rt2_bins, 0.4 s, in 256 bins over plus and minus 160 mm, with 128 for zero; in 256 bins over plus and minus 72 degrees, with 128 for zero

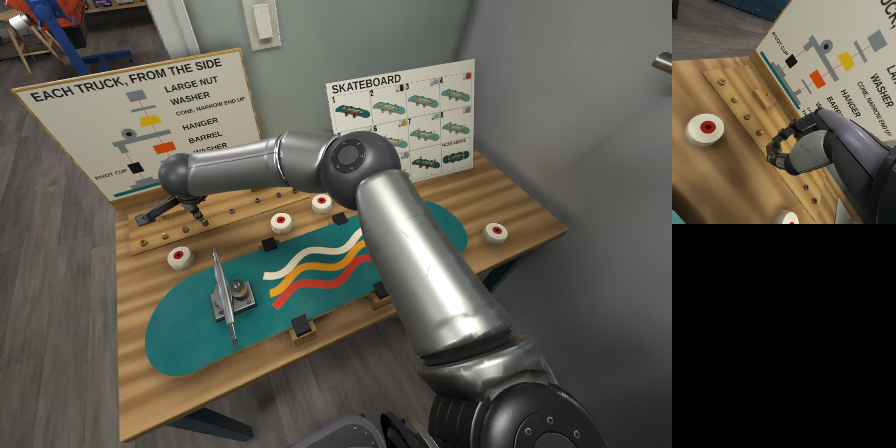R 632 61 131, 0 0 -100, 99 14 0, 5, tips 12 26 104, 17 50 106, 5 38 53, -8 35 48. Base. Head -25 52. Camera 120 -32 635, 56 -26 -79, -42 -91 0

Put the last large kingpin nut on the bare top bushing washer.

0 128 128 162 128 128 128 255 129 128 128 128 128 128 128 128 128 128 129 127 128 128 128 128 128
